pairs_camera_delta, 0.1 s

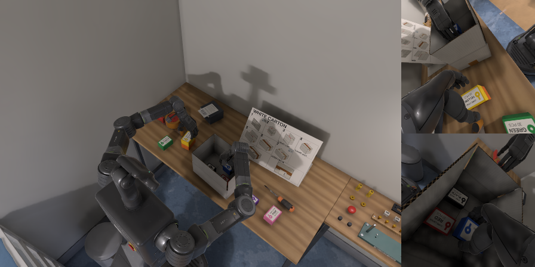R 154 189 1592, 21 74 63, -66 -37 65, 52, tips 16 13 125, 21 80 125, 4 80 125, -13 78 122, -28 81 109. L -88 -1 1713, -19 50 84, -84 -53 12, 75, tips 15 -2 124, 21 -92 125, 4 -92 126, -12 -93 122, -27 -94 108. Base. Camera 2273, -3 -62 -78

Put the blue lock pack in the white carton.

R: position x=+7 y=+22 z=+28 rotation rx=+0.2 ry=+0.0 rz=-0.1 grip=-14 thumb thumb_x=+0 thumb_y=+18 thumb_z=-2 index index_x=+1 index_y=-10 index_z=-1 middle middle_x=+0 middle_y=-7 middle_z=-1 ring ring_x=+0 ring_y=-3 ring_z=-1 little little_x=+0 little_y=-1 little_z=+0 | L: position x=+3 y=+17 z=+25 rotation rx=-0.1 ry=+0.6 rz=+0.8 grip=+1 thumb thumb_x=+0 thumb_y=+0 thumb_z=+0 index index_x=+0 index_y=+0 index_z=+0 middle middle_x=+0 middle_y=+0 middle_z=+0 ring ring_x=+0 ring_y=+0 ring_z=+0 little little_x=+0 little_y=+0 little_z=+0 | base forward=+0 left=+0 turn_left=+0.0
